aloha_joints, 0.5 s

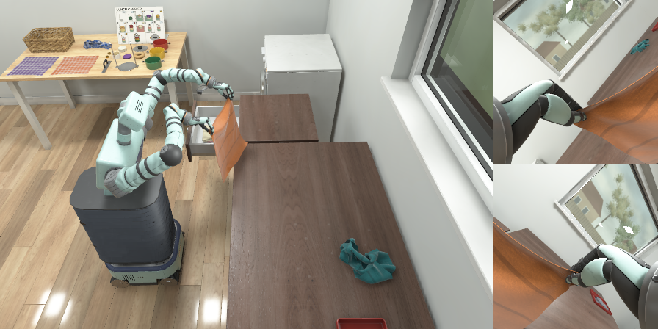R joints 136 36 -73 106 112 -142 156, 524 34 1104, 50 -10 -86, 85 -16 51, 0, tips 12 34 105, 17 43 106, 3 40 106. L joints 112 102 -71 108 100 -45 38, 611 313 1105, 49 -15 -86, -82 26 -51, 0, tips 12 -31 105, 14 -40 105, 3 -39 106. Torso joints 120. Base. Camera 707 -1298 2169, -1 72 -70, 100 -1 -3
[1.949, 1.785, -1.247, 1.886, 1.739, -0.791, 0.657, 0.00, 0.012, -0.031, 0.105, 0.014, -0.040, 0.105, 0.003, -0.039, 0.106, 2.371, 0.622, -1.281, 1.855, 1.948, -2.481, 2.717, 0.00, 0.012, 0.034, 0.105, 0.017, 0.043, 0.106, 0.003, 0.040, 0.106, 0.120, 0.000, 0.000, 0.000]

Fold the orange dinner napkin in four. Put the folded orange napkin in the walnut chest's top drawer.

[1.983, 1.766, -1.200, 1.570, 2.239, -1.001, 0.178, 0.00, 0.014, -0.047, 0.099, 0.016, -0.031, 0.101, 0.004, -0.033, 0.102, 2.598, 0.416, -1.355, 1.512, 2.089, -2.392, 2.634, 0.00, 0.014, 0.051, 0.099, 0.016, 0.032, 0.102, 0.004, 0.034, 0.102, 0.120, 0.000, 0.000, 0.000]
